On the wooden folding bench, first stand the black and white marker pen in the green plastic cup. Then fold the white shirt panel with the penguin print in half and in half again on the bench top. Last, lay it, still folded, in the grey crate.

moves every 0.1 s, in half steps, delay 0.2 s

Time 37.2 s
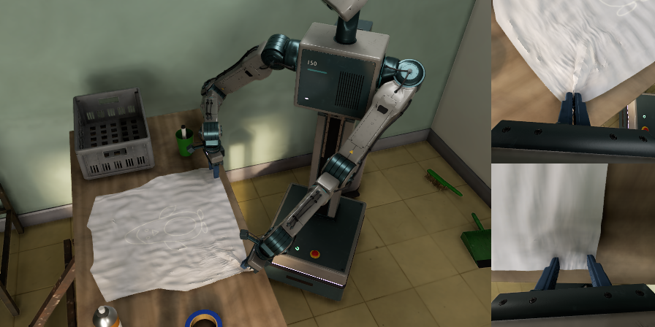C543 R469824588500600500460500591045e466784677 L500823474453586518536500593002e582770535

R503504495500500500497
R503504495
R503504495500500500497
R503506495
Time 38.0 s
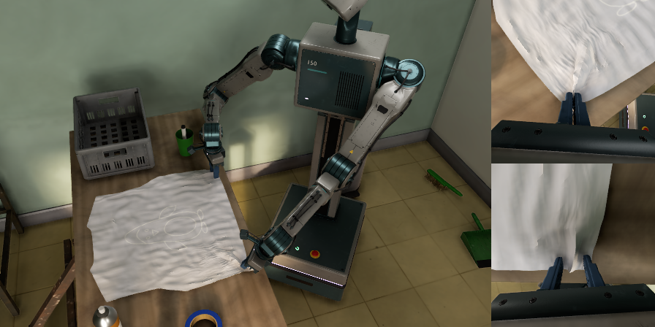C543 R470824586500600500459500591034e469787675 L500823474453586518536500593002e582770535

R503504495500500500497
R503504495
R503504495500500500497
R503504495
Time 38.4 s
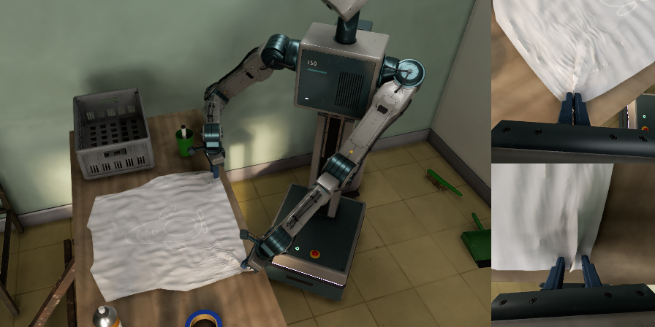C543 R470824585500600500459500591028e469788674 L500823474453586518536500593002e582770535

R503504495500500500497
R503504495
R503504495500502500497
hold
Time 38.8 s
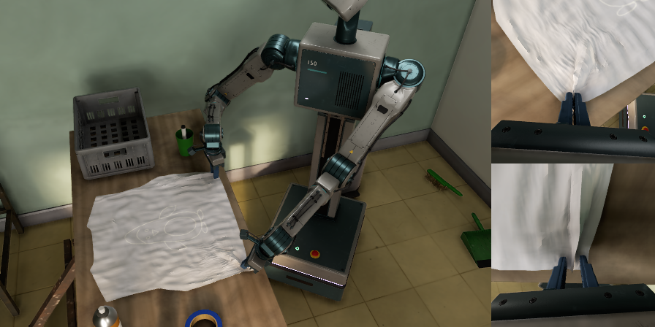C543 R470824585500600500459500591022e470789673 L500823474453586518536500593002e582770535

R501506496499500498497
R503506495
R503504495500500500497
R503504495
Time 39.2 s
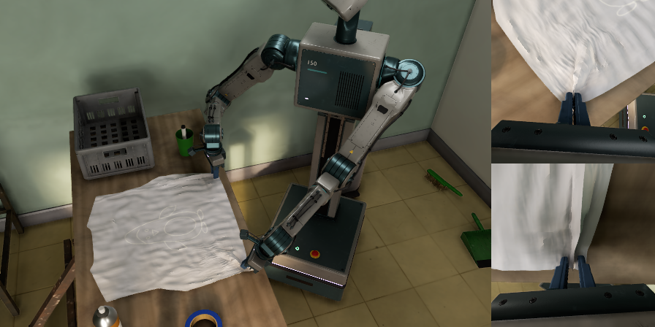C543 R470824584500600500459500591016e471790672 L500823474453586518536500593002e582770535

R503504495500500500497
R503504495
R503504495500500500497
R503504495
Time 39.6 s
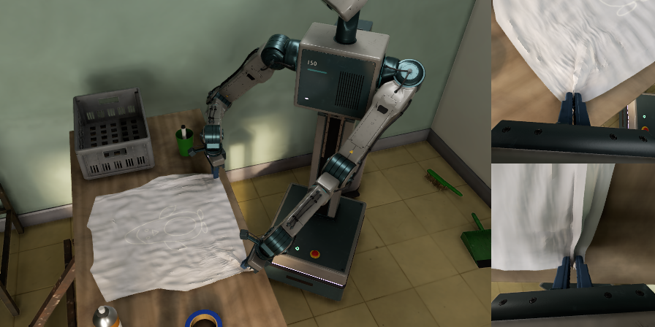C543 R470824583500600500459500591010e472791671 L500823474453586518536500593002e582770535

R501504496500500500497
R501504497
hold
hold
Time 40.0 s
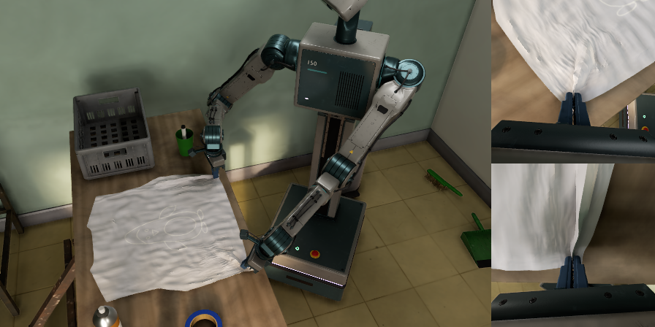C543 R471824582500600500459500591002e473792670 L500823474453586518536500593002e582770535

R503488495497500499500 L506492500504502499500
R505468490493500498508 L511472496508506497500
R506436485489500497500 L518444490510508499500
R509412482485502499500 L521418487511508501500
R509406482485502499500 L523412488511504501500
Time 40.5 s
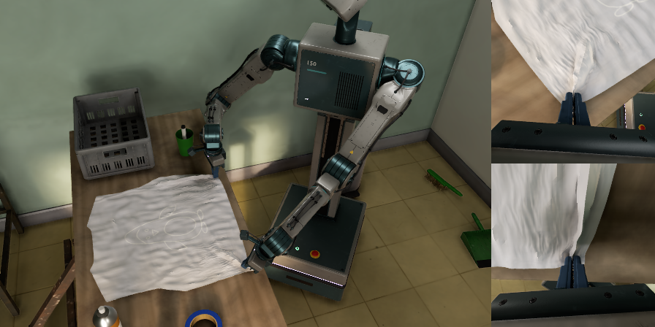C543 R471821581501600498459502591002e471791669 L501821474454586522538497592002e582769534

R509416484487502498500 L522420489506502500500
R506438487491500497500 L518442492504502499500
R506458492493500498500 L511462494
R503478497 L508480497
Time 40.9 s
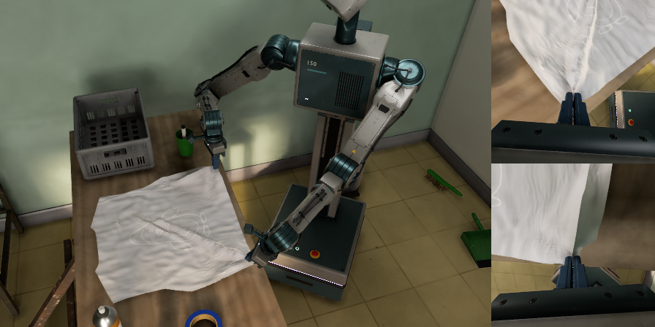C543 R472806578501599489460511591002e460781669 L505807471455585527540492591002e583765530

L504490501
hold
hold
hold
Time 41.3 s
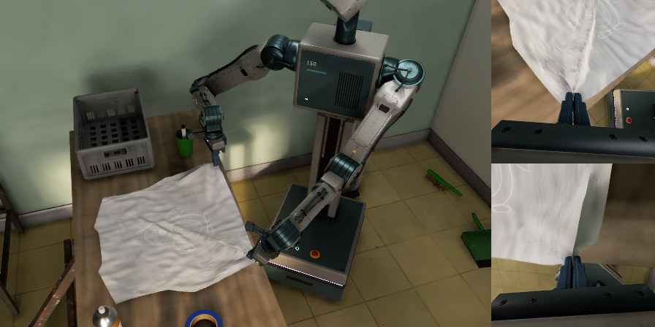C543 R472803577502599487460513591002e456777669 L505804471455585528541492591002e583764529

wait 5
R505480496496500499500 L509482497499498503500
R507462489492500496500 L516462492497494503500
R509432478487500494500 L526434483496488506500
R513412470482500491500 L533412479494486508500
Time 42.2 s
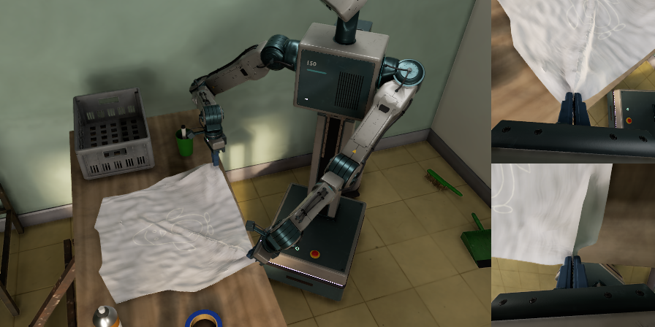C543 R472802577502599486460513591002e455776669 L506803471455585528541492591002e583764529

R515394463480500490500 L539396472492484509500
R516386461477498489500 L544390468492482509500
R518382458477498489500 L546386468491482509500
R516380459475500489500 L544384468491482511500
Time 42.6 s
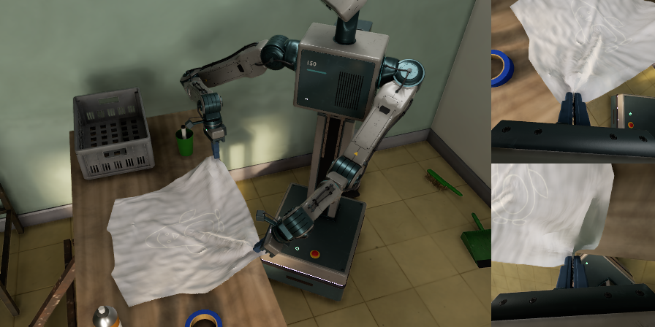C543 R474786571508597476461525589002e447765666 L511787466449584519532498595002e586767529

R516380459475500489500 L544384468491482511500
R516380459475500489500 L544384468493482511500
R518382458477498489500 L542382469492482509500
R516380459477498489500 L542382469492482509500
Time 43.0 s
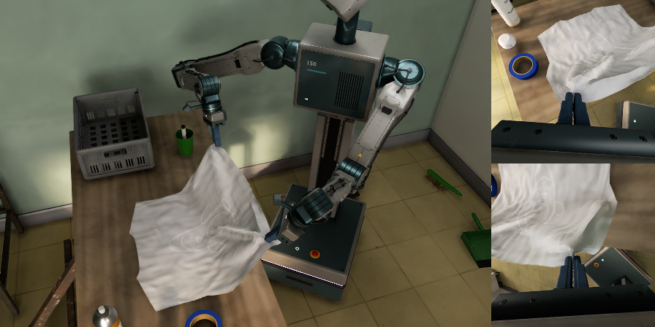C543 R476768564513592464463538584002e439753661 L518770461443581510522504597002e589766526

R516380461475500489500 L540382470492482509500
R515378463475500489500 L541382472493482511500
R515378463475500489500 L540380474493482511500
R515376463475500489500 L539378477495484510500
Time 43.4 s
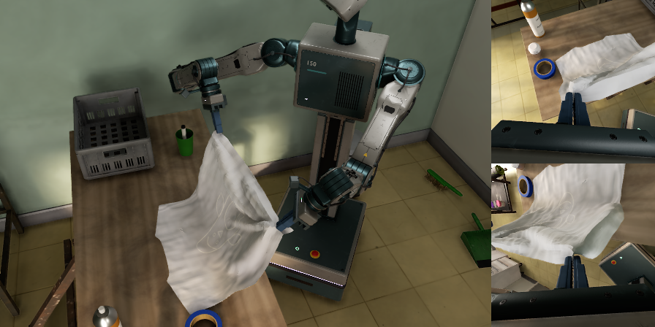C543 R479746557520585452465552578002e437752650 L525749455438578499511510599002e592761520

R516376465475500489500 L538380475494484508500
R514376466475500489500 L535378473494484508500
R514376466475498489500 L536378475493484511500
R515376468475498489500 L536378475493484511500
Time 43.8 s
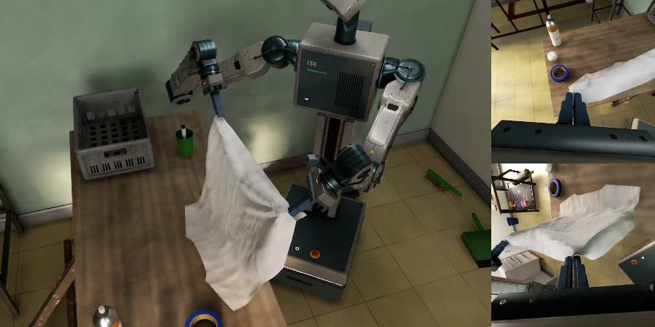C543 R481722550526574438470567568003e436752633 L533725450434574488499514599002e596752513

R515376468475500489500 L537378477495484510500
R515378468475500489500 L537382477494484508500
R514390472478500491500 L534394480494486508500
R511408477483500493500 L528412482496488508500
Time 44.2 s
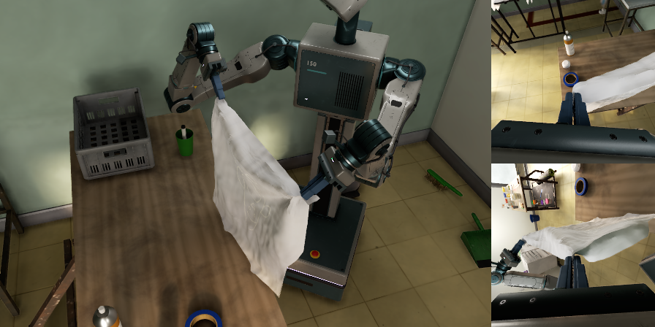C543 R483703544531564429474577558002e438748613 L538707445431570480489517598002e599740507

R508434487488500496500 L521436487497492505500
R506458492491500497500 L513458494
R503478497 L508480497499498503500
hold
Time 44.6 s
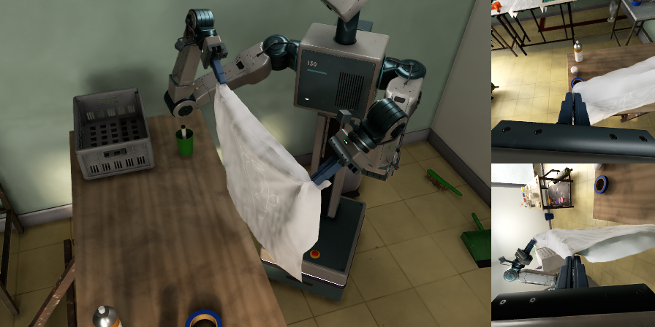C543 R485685540534554423478584549002e441741598 L543690442430566473481519596002e601728503

hold
hold
hold
hold
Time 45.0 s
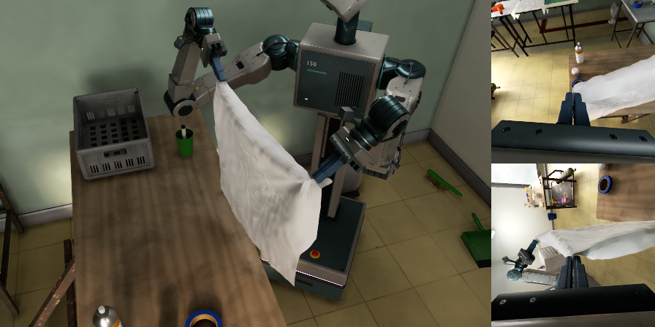C543 R484684539534552422479586547002e442740597 L543688441430566472480519596002e602727503

hold
R505498503
hold
hold
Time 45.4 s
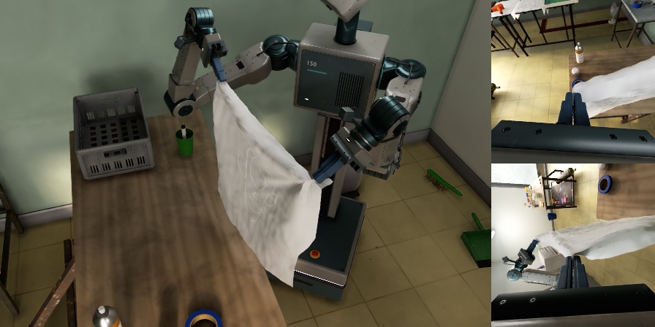C543 R485684539534552422479585547002e442740597 L543688441430566472480519596002e602727503

R505496503
hold
hold
hold
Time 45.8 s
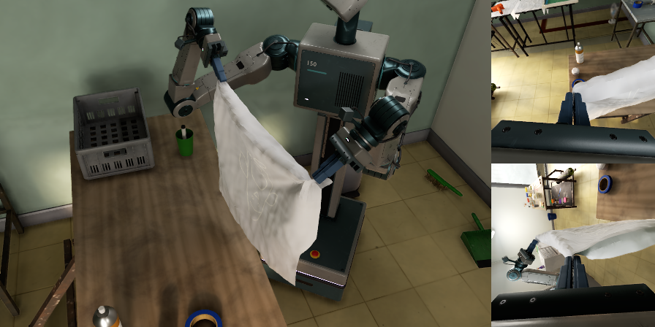C543 R485684539534552422479585547002e442740597 L543688441430566472480519596002e602727503

hold
hold
hold
hold
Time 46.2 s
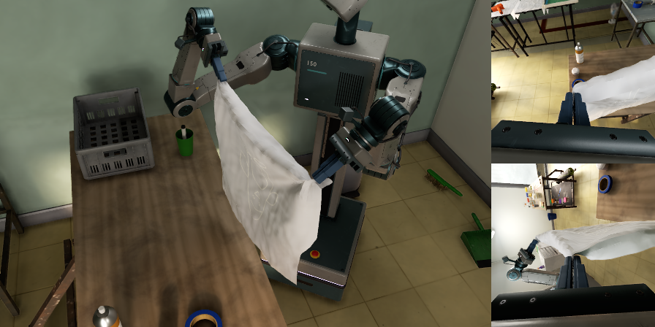C543 R485684539534552422479585547002e442740597 L543688441430566472480519596002e602727503

hold
hold
hold
hold
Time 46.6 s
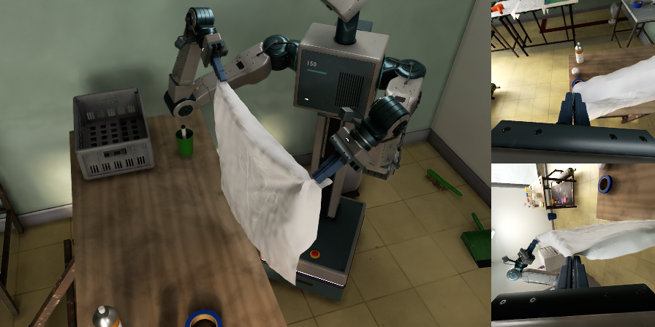C543 R485684539534552422479585547002e442740597 L543688441430566472480519596002e602727503

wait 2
R492510494503500501500 L492510496498498501500
R477526487506502504500 L479524488496494501500
R456548477509502508500 L458548476493492504500
R441564467510504511500 L441562467489490506500
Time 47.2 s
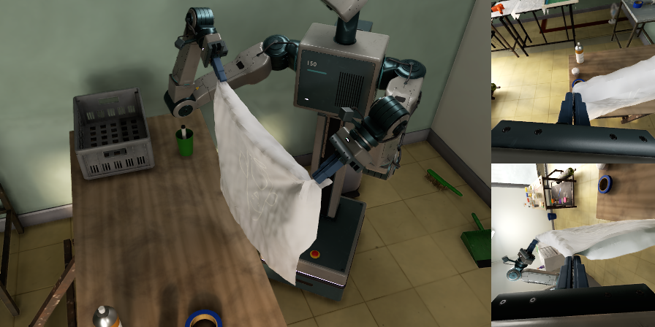C543 R485684539534552422479585548002e442740597 L543688441430565472480519596002e602727503

R430576460513504513500 L430576460488488508500
R427582457513504513500 L427580459488486508500
R429586458513504513500 L432584460488486508500
R432588461513504515500 L434584461486486509500
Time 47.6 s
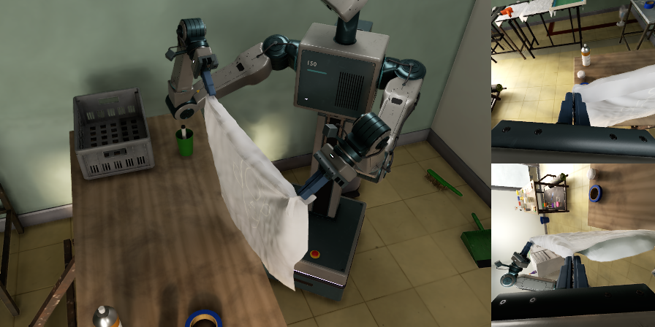C543 R475695533530559425475581553002e442747600 L533699436430562465474524594002e597735507

R437590464513504515500 L437588462484486509500
R440592465514506516500 L440592465484486509500
R442596466513506515500 L442596466484486509500
R444598466513506515500 L445596468484486509500
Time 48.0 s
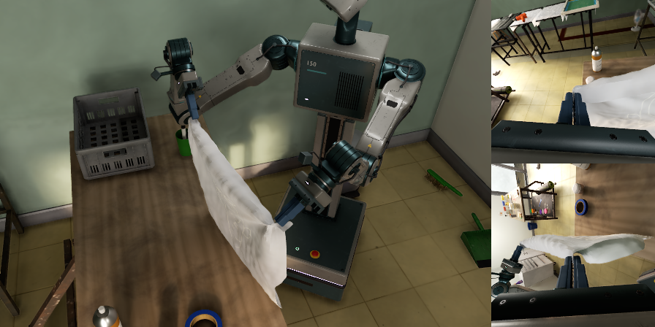C543 R462711526523567429470574560002e444755603 L520715428430555454465529589002e591744513

R445598468513504515500 L448598469484486509500
R446598470514504516500 L448596469482486508500
R448598471516504516500 L448596469482486508500
R448600471516506516500 L448598471482486508500
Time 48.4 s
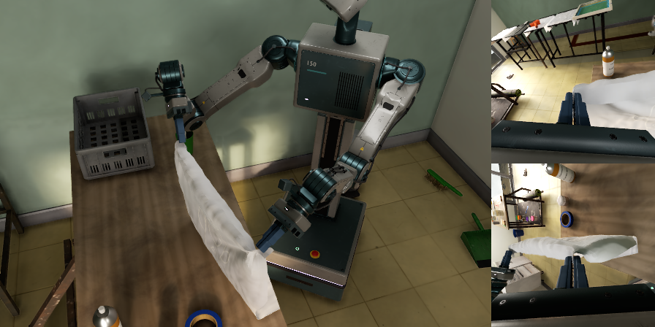C543 R451729519515574435466566567002e449763604 L510733421432547444456535583002e587753520

R450600470513506515500 L450598470480486511500
R450598470513506515500 L453596472480486511500
R455588473511504515500 L458586474482488508500
R461574479511504513500 L463572478485490507500
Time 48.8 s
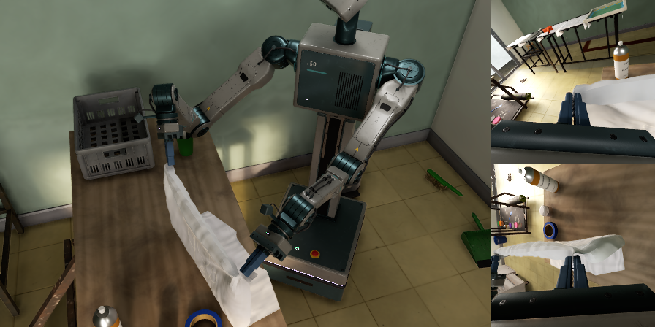C543 R441748513506581442462556573002e454771603 L500751415435536433447542574002e584758525

R474552485 L474550485489492506500
R485530492504502505500 L485528494
R495512497 L496510499496498501500
hold
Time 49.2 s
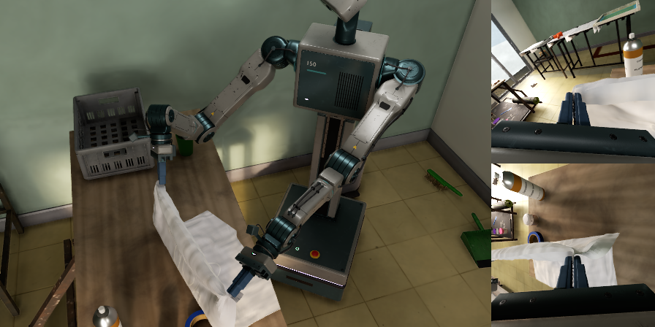C543 R434761509500585447460549577002e459775601 L493764411438527426441546567002e581754524

hold
hold
hold
hold
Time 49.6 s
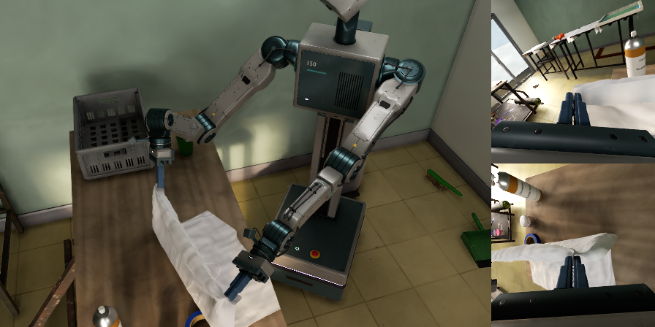C543 R433764508498585447459547578002e459776601 L491767410439525425440547565002e581751523

hold
L506494504
R501494502 L506494506
hold
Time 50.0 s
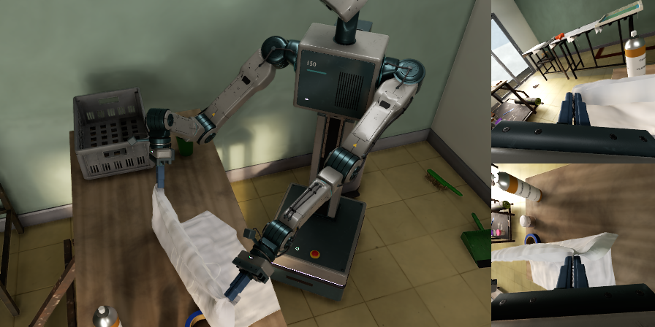C543 R433764508498585447460547578002e459776601 L491767410439525425440547565002e581751523

L506496504
hold
hold
hold
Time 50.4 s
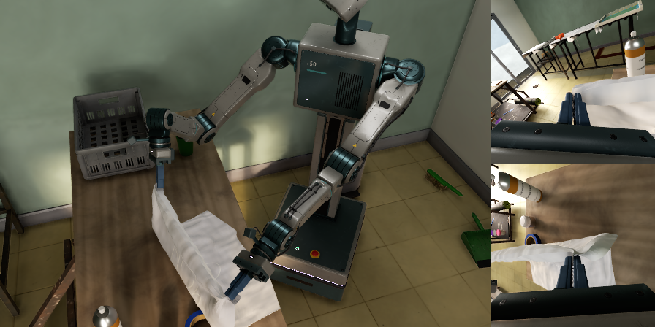C543 R432764508498585447460547578002e459776601 L491767411439525425440547565002e581752524

hold
hold
hold
hold
